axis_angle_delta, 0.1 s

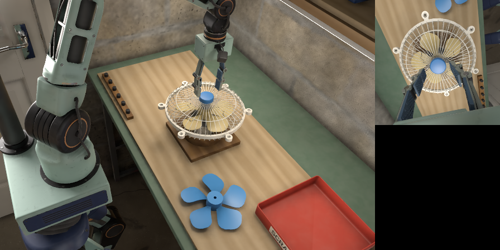R 498 98 235, -1 0 -100, -100 -1 1, 66. Base. Camera 6 -619 913, 36 61 -70, 88 -47 5

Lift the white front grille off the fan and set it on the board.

position: -0.1 0.0 -0.7; rotation: -0.63 -0.77 0.08 0.1
base: 0.0 0.0 0.0
